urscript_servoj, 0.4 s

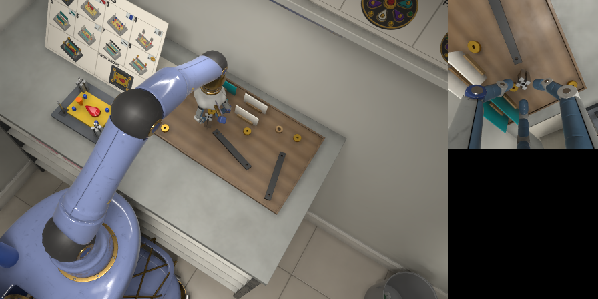R joints 10 40 8 88 -6 52 -114, 583 -38 940, 1 0 -100, -40 92 0, 39, tips 0 -28 147, 23 13 147, -24 14 146. Torso joints 564. Base. Camera 36 -336 2079, 38 15 -91, 53 -85 7
servoj([0.1718, 0.6978, 0.1409, 1.5316, -0.1075, 0.9119, -1.9839])
rq_move(185)
set_thumb([0.000, -0.028, 0.147])
set_index([0.023, 0.013, 0.147])
set_middle([-0.024, 0.014, 0.146])
set_torso([0.564])
set_base([0.000, 0.000, 0.0000])

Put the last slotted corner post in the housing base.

servoj([0.1687, 0.7118, 0.1395, 1.5385, -0.1112, 0.8901, -1.9788])
set_thumb([0.000, -0.028, 0.146])
set_middle([-0.023, 0.014, 0.146])
